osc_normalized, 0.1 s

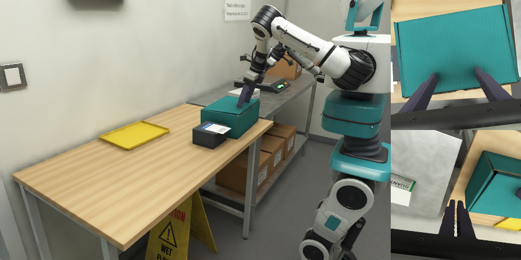R 551 -218 188, 53 15 -83, -17 98 6, 6. L 508 -2 137, 31 2 -95, 6 -100 0, 88. Base. Camera -45 1203 536, 53 -76 -38, -82 -57 -1

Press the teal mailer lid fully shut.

[0.033, 0.002, -0.002, -0.036, 0.081, -0.043, 0.92, -0.001, 0.000, -0.012, 0.000, 0.000, 0.000, -0.37, 0.000, 0.000, 0.000]
